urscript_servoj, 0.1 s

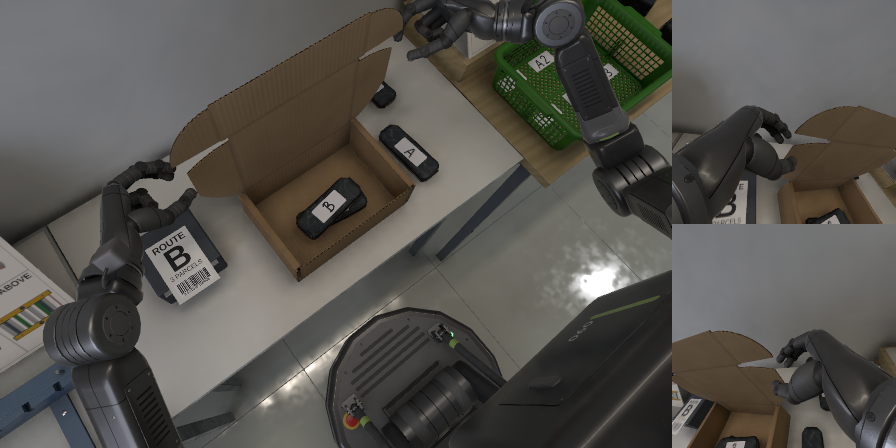R joints 23 32 1 105 69 -61 39, 536 -209 242, 17 86 -48, 98 -15 8, 28, tips 15 25 124, 24 69 126, 6 69 125, -10 40 66, -22 39 60. L joints 25 41 -8 103 75 -52 41, 538 214 241, 17 -86 -48, -99 -15 -8, 29, tips 15 -25 125, 24 -69 125, 6 -69 125, -9 -40 66, -21 -39 60. Torso joints 308. Base. Camera 212 226 812, 24 -25 -94, -62 -79 5
servoj([0.4090, 0.5563, 0.0088, 1.8267, 1.2077, -1.0622, 0.6887]) # right
rq_move(180) # right
set_thumb([0.015, 0.025, 0.124]) # right
set_index([0.024, 0.069, 0.126]) # right
set_middle([0.006, 0.069, 0.125]) # right
set_ring([-0.010, 0.040, 0.066]) # right
set_little([-0.022, 0.039, 0.060]) # right
servoj([0.4292, 0.7194, -0.1329, 1.8062, 1.3159, -0.9026, 0.7240]) # left
rq_move(179) # left
set_thumb([0.015, -0.025, 0.125]) # left
set_index([0.024, -0.069, 0.125]) # left
set_middle([0.006, -0.069, 0.125]) # left
set_ring([-0.009, -0.040, 0.066]) # left
set_little([-0.021, -0.039, 0.060]) # left
set_torso([0.308])
set_base([0.000, 0.000, 0.0000])

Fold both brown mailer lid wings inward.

servoj([0.4088, 0.5387, -0.0094, 1.8278, 1.1827, -1.0505, 0.6952]) # right
rq_move(187) # right
set_thumb([0.015, 0.027, 0.124]) # right
set_index([0.024, 0.067, 0.126]) # right
set_middle([0.006, 0.067, 0.125]) # right
set_ring([-0.010, 0.040, 0.067]) # right
set_little([-0.021, 0.039, 0.060]) # right
servoj([0.4289, 0.7016, -0.1512, 1.8126, 1.2850, -0.8916, 0.7391]) # left
rq_move(187) # left
set_thumb([0.015, -0.027, 0.125]) # left
set_index([0.024, -0.067, 0.125]) # left
set_middle([0.006, -0.067, 0.125]) # left
set_base([0.000, 0.000, -0.0002])
